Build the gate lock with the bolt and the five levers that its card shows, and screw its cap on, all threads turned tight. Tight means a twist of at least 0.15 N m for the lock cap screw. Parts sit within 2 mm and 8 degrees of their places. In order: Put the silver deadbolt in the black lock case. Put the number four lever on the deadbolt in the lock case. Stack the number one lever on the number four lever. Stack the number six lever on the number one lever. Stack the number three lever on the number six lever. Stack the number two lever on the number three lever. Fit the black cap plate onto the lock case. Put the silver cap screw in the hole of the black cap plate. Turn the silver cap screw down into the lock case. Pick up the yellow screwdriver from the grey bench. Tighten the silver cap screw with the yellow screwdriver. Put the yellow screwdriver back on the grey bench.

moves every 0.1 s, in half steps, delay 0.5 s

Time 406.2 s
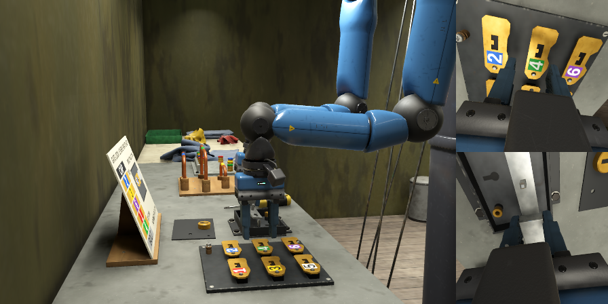C508 R516579539486599499402486487032e594519580 L517579473500600500599500512046e597519475

R502506500
R502510500
R502512500
R500512500
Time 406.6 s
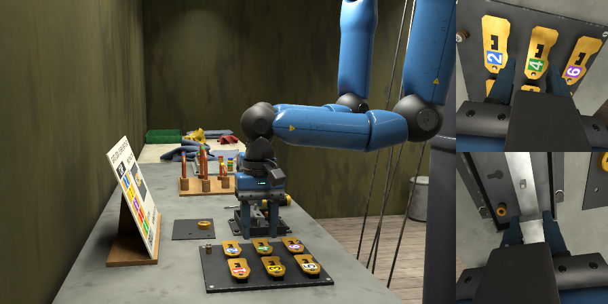C508 R517579540486599499402486487032e594519580 L517579473500600500599500512046e597519475

R502508500500502500500
R504504501500504500500
R508502502500506500500
R506502501500506492500
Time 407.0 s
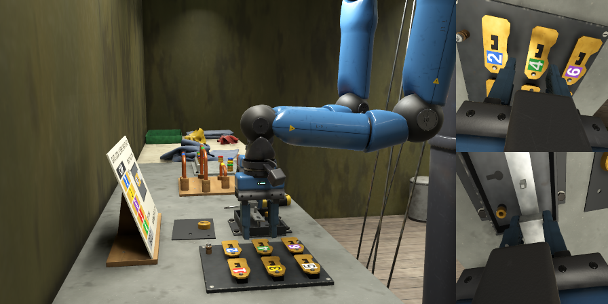C508 R517582540486599498402486487032e594519580 L517579473500600500599500512046e597519475

R502508500502502484500
R502514500502502482500
R500516500502500484500
R500514502500500490500
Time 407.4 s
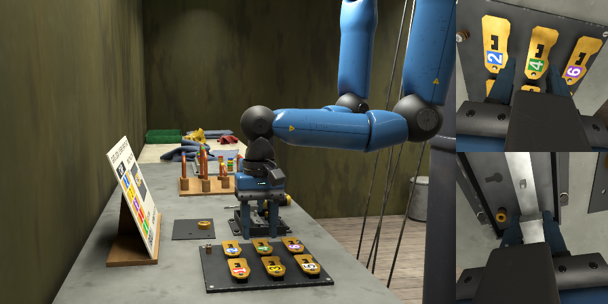C508 R517584540486599499402486489032e595519581 L517579473500600500599500512046e597519475

R500510500
hold
hold
hold
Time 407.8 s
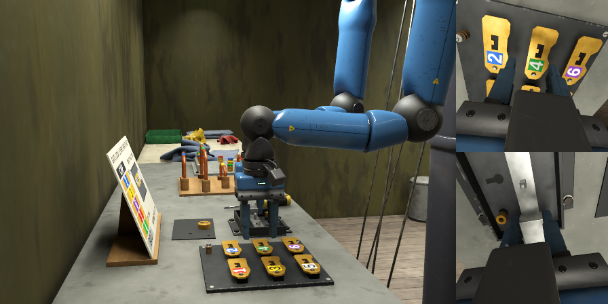C508 R517587540498600500401498489032e588519577 L517579473500600500599500512046e597519475

R500498502
R500500502500498500510
R500500502500500500507
hold
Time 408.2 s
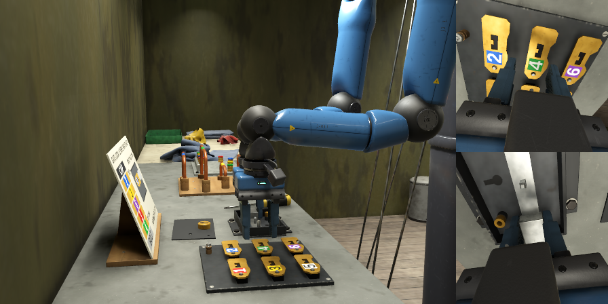C508 R517588540500600500401500490032e587519577 L518579473500600500599500512046e597519475

hold
hold
hold
hold
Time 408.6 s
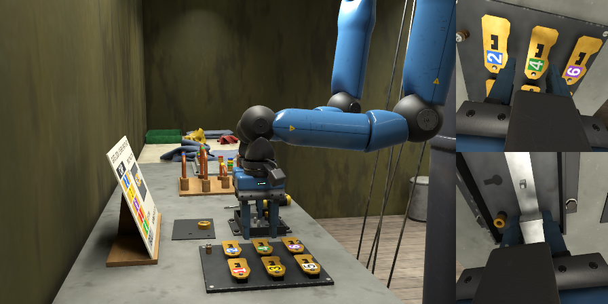C508 R517588540500600500401500489040e587519577 L518579473500600500599500512046e597519475

hold
R500486500 L506504501
R500468502 L511510505
R489450501 L511518505500502500500
R475442502500500500506 L509524504500502500497
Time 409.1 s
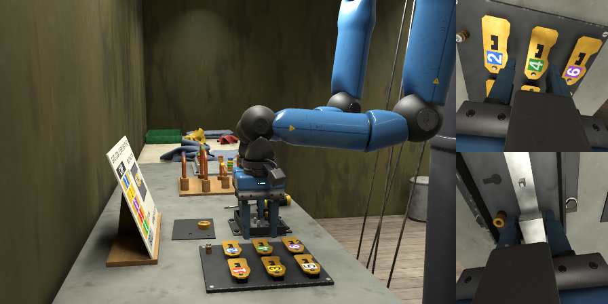C508 R517588540500600500401500490039e587519577 L517579473500600500599500512046e597519475

R444456503 L505524503
R415476504500500500510 L500520500
R402486505 L498512500
R406490505502500500503 L498502500500500500460
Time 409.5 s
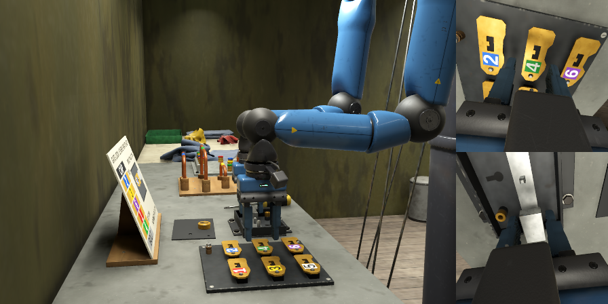C508 R516582540500600500401500489039e587519577 L519582474500600500599500512046e599519475

R431494505502500500500 L500498500500500500460
R460494502 L502498500500500500490
R485496502 L502498500500500502490
R498498501 L502498500500500502490
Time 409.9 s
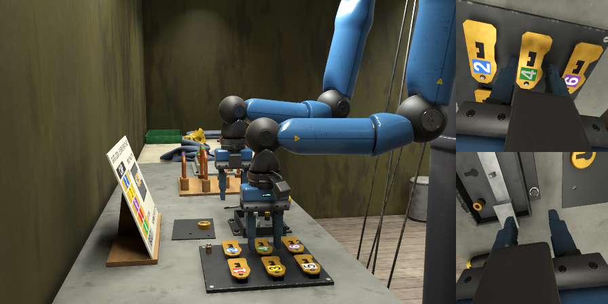C508 R500575541500600499401500489049e574516572 L520586474500600500599500511043e599519475

hold
hold
hold
hold
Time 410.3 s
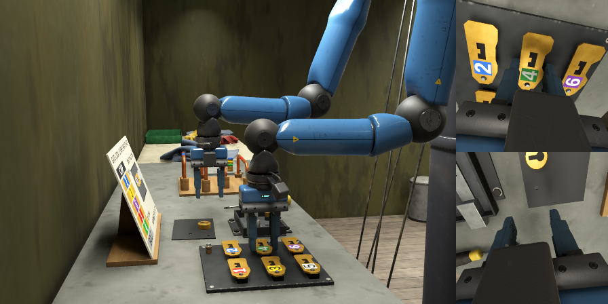C508 R489574541500600500401500489050e564512570 L520586474500600500599500511035e599519475

hold
hold
hold
L500498502
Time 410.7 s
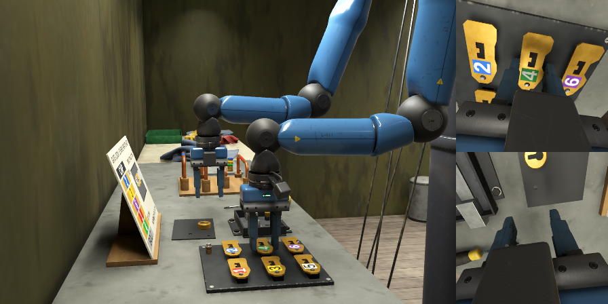C508 R489574541500600500401500489050e564512570 L520586474500600500599500511035e600519475

hold
hold
hold
L502482500
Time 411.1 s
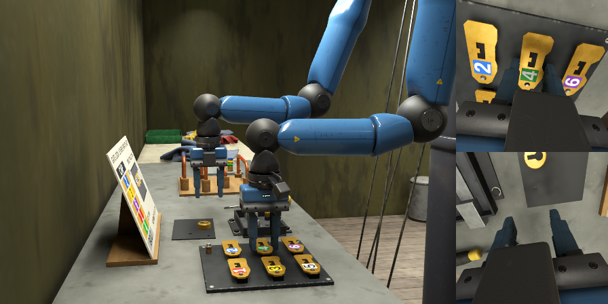C508 R489574541500600500401500489050e564512570 L520586474500600500599500511035e600519475

L502464509
L501462539
L503470573
L502484599
L501496612
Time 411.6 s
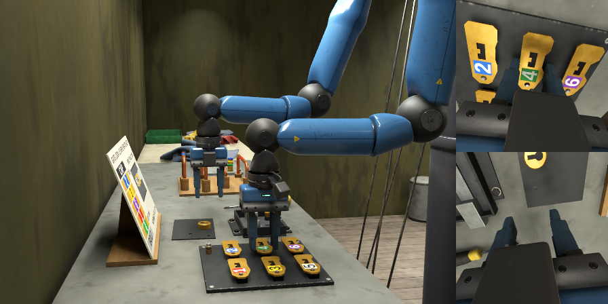C508 R489574541500600500401500489050e564512570 L520585475500600500599500511035e600519475

L500500615
L501500614502500499500
L502500601
L502500583
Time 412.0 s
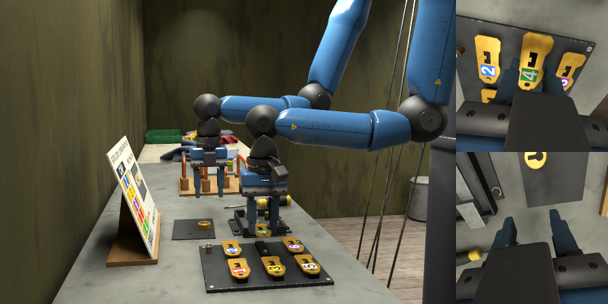C508 R489574541500600500401500489050e564512570 L520578489499600499599501511035e599519477

L499504553
L500508527
L500510508
L501512502
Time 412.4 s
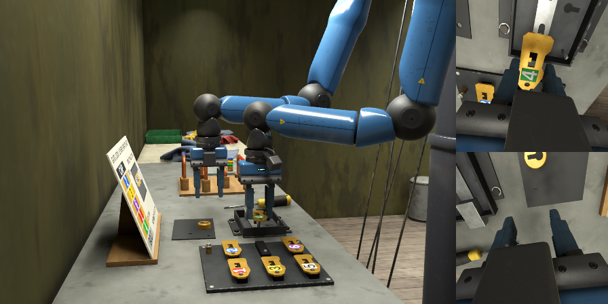C508 R489574541500600500401500489050e564512570 L520578513500600499599500511035e594518482

L500508500
hold
hold
hold
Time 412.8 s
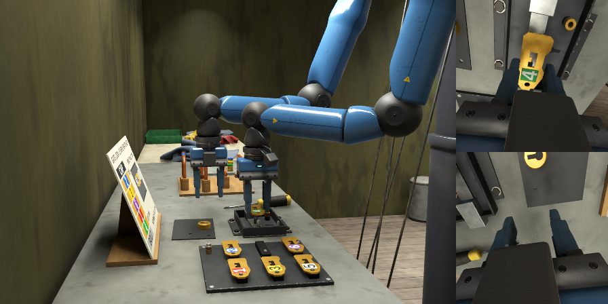C508 R489574541500600500401500489050e564512570 L520580521500600500599500511035e591517484

L502502499
L503508497
L503514497
L500518498
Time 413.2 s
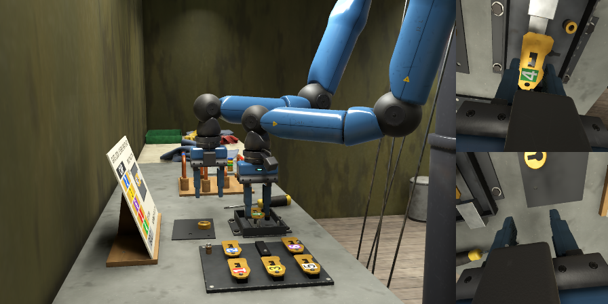C508 R489574541500600500401500489050e564512570 L520581521500600500599500511035e591517484

L500520500
L500520500
L500518500
L500516500
L500510500
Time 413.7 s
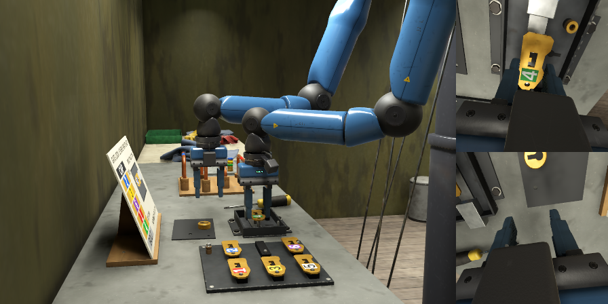C508 R489574541500600500401500489050e564512570 L520583520500600500599500511035e591517484

hold
hold
L502500500500500500510
L502500500500500500509
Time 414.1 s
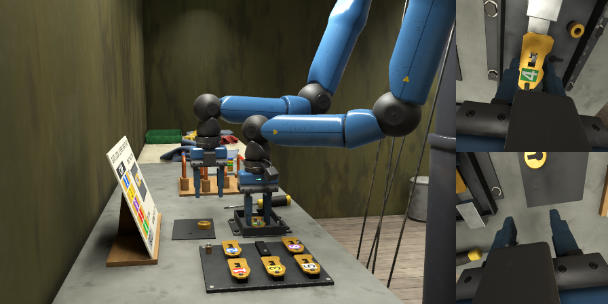C508 R489574541500600500401500489050e564512570 L520588520500600500599500511035e591517485

hold
L500500500
hold
hold
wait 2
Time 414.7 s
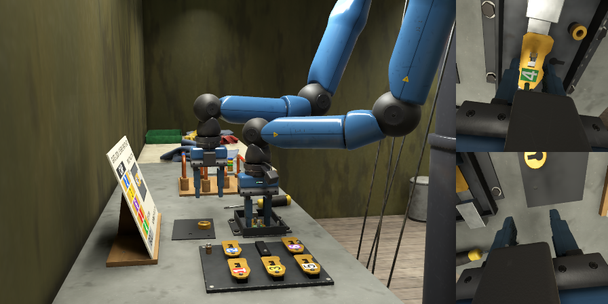C508 R489574541500600500401500489050e564512570 L520589520500600500599500511035e591517485

L500480500
L500460498
L497446481
L494444457
L486466424
L480492396
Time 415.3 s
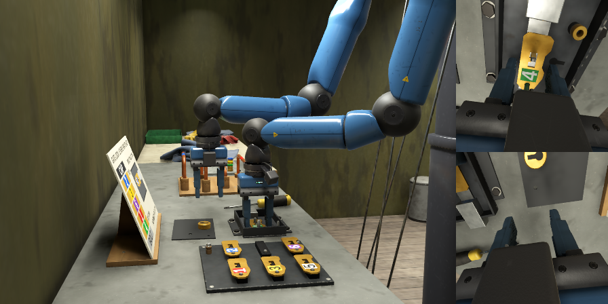C508 R489574541500600500401500489050e564512570 L520588520500600500599500511044e591517484

L478504383
L478504381
L478504381
L478504381
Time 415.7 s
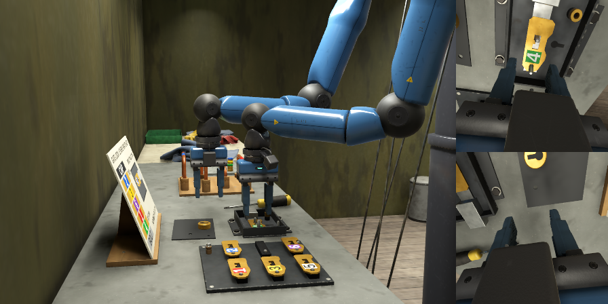C508 R489574542500600500401500489050e564512570 L519577514500600500599500511044e593518481

L476504381
L476504383
L478506383
L478504389498500501503
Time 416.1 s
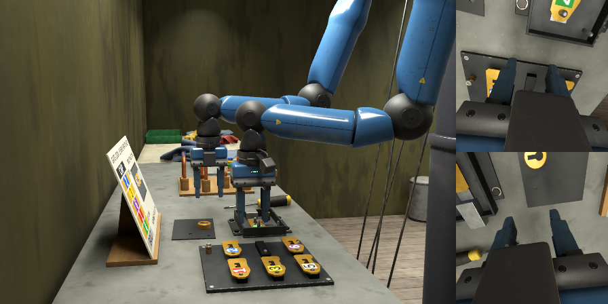C508 R489574541500600500401500489050e564512570 L514577488500600501599500511044e593518477

L484502416
L489502446
L494500474
L500500494500500500503
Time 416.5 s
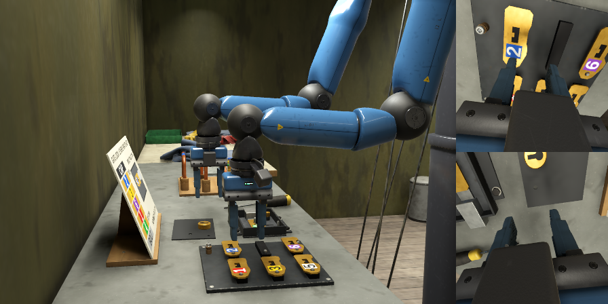C508 R489574541500600500401500489050e564512570 L510578462500600501599500511044e588517471

hold
hold
hold
hold
